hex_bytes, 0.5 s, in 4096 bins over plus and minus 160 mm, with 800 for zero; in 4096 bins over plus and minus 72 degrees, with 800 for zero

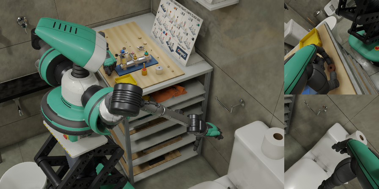R 233 1112 930, 1 100 0, 78 -1 63, 96, tips 15 -12 123, 21 106 124, 4 106 125, -13 107 122, -28 104 102. L -245 1198 1535, -1 100 0, -45 0 89, 9, tips 18 -30 107, 18 -63 108, 7 -45 63, -10 -43 56, -22 -42 51. Base. Camera 2045, -2 67 75, 100 4 0

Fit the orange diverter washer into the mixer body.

8008008008008008000008008008008008008008008008008008008008008008007C47ED4B88007FD7D0CD77F38517FD7F27A37FE8008098548028288477F780A832800800800
